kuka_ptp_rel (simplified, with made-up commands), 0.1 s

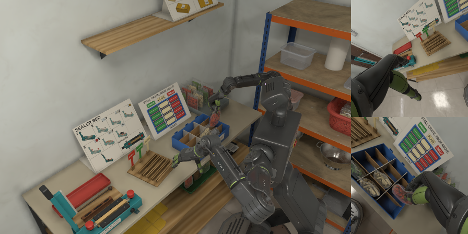R joints 95 70 -86 120 76 -76 50, 440 -269 200, -15 3 -99, 99 6 -15, 2, tips 15 37 125, 21 54 125, 5 54 125, -10 40 66, -21 39 59. L joints 51 113 -16 131 106 -74 33, 308 359 344, 0 0 -100, -100 0 0, 96, tips 15 12 123, 21 -106 124, 4 -106 125, -13 -107 122, -28 -104 102. Torso joints 402. Base. Camera -142 1234 1361, 40 -69 -60, -88 -48 -4

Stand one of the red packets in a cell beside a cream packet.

R: PTP_REL {A1 -0.37, A2 -0.43, A3 -0.12, A4 -0.74, A5 0.20, A6 0.09, A7 0.29}
R: GRIP(0.0)
